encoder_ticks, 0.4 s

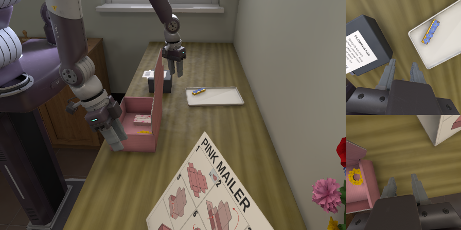R joints 10 27 16 139 -1 -23 -9, 366 -241 930, 35 -5 -94, -2 -100 5, 36. L joints 13 44 18 89 -2 24 43, 498 290 897, 8 3 -100, 81 -59 5, 36. Torso joints 757. Base. Camera 552 -758 1383, -6 82 -57, 100 6 -1
2164,2358,2234,3626,2034,1789,1951,36,2193,2544,2254,3061,2028,2323,2538,36,757,0,0,2048

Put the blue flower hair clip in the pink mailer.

2164,2357,2235,3627,2034,1787,1951,36,2172,2778,2144,2761,1996,2491,2431,36,757,0,0,2048
